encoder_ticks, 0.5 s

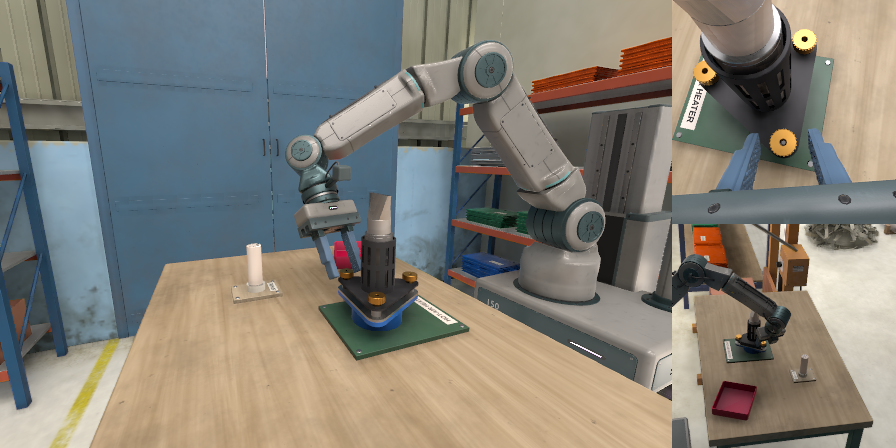R joints 10 35 -10 87 32 79 44, 570 -56 82, -12 50 -86, 97 24 0, 45. Torso joints 404. Camera 797 420 270, -39 -90 -20, -91 40 0
2165,2444,1932,3043,2410,2947,2550,45,404

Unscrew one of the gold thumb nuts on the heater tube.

2165,2455,1938,3023,2392,2968,2525,12,404
